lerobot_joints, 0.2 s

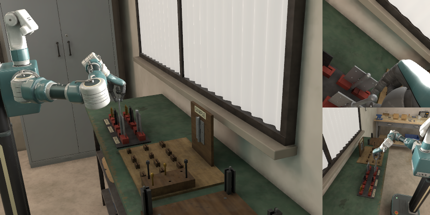R joints 90 45 -78 131 61 -96 81, 460 -66 996, 1 -1 -100, 100 0 1, 3, tips 16 34 124, 17 58 126, 6 45 63, -10 43 56, -22 42 51. Torso joints 631. Base. Camera 187 -1647 1490, 28 90 -33, 95 -31 -6
{"j1.pos": 90.1, "j2.pos": 44.8, "j3.pos": -77.5, "j4.pos": 131.1, "j5.pos": 60.6, "j6.pos": -95.8, "j7.pos": 81.4, "grip.pos": 3, "thumb_x.pos": 16.1, "thumb_y.pos": 34.1, "thumb_z.pos": 124.3, "index_x.pos": 16.6, "index_y.pos": 58.5, "index_z.pos": 125.7, "middle_x.pos": 6.4, "middle_y.pos": 44.9, "middle_z.pos": 63.0, "ring_x.pos": -9.9, "ring_y.pos": 42.9, "ring_z.pos": 56.0, "little_x.pos": -22.0, "little_y.pos": 41.5, "little_z.pos": 51.1, "t1.pos": 631.3, "forward.pos": 0.0, "left.pos": 0.0, "turn_left.pos": 0.0}

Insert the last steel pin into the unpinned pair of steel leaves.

{"j1.pos": 87.1, "j2.pos": 45.1, "j3.pos": -79.5, "j4.pos": 131.7, "j5.pos": 56.6, "j6.pos": -94.3, "j7.pos": 82.3, "grip.pos": 0, "thumb_x.pos": 17.6, "thumb_y.pos": 49.0, "thumb_z.pos": 119.3, "index_x.pos": 18.1, "index_y.pos": 43.5, "index_z.pos": 120.8, "middle_x.pos": 6.4, "middle_y.pos": 44.9, "middle_z.pos": 63.0, "ring_x.pos": -10.1, "ring_y.pos": 42.8, "ring_z.pos": 55.8, "little_x.pos": -21.5, "little_y.pos": 41.6, "little_z.pos": 51.2, "t1.pos": 631.4, "forward.pos": -0.1, "left.pos": -0.1, "turn_left.pos": 0.0}
